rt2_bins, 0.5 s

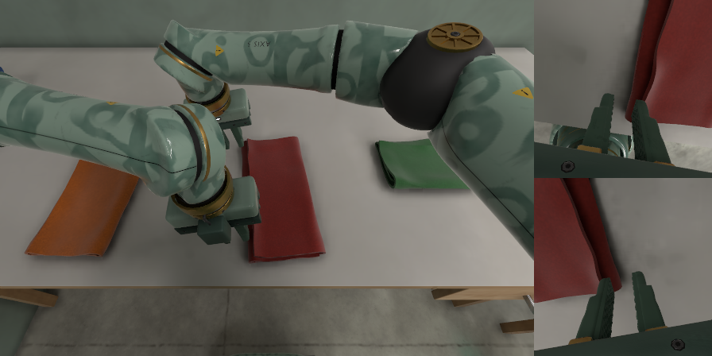R 566 72 850, 19 -15 -97, -6 98 -17, 20. L 357 52 852, 1 -15 -99, 8 -98 15, 20. Base. Head 0 54. Camera 201 0 1226, 58 0 -81, 0 -100 0

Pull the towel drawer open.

0 123 127 155 145 129 130 162 131 153 153 146 128 127 160 128 128 128 128 128
